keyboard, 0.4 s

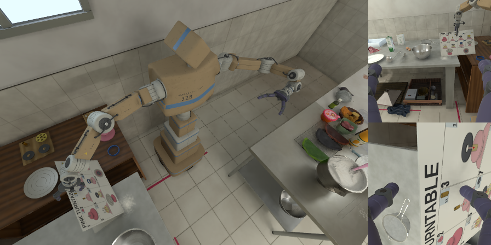R -533 989 136, -34 91 -25, 73 42 54, 82, tips 0 -50 146, 0 49 147. L 558 737 593, -78 7 -62, -61 5 79, 126, tips 0 75 146, 0 -74 147. Base. Camera 1235, 6 85 52, 100 -7 0

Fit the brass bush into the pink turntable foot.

R> r15 z4
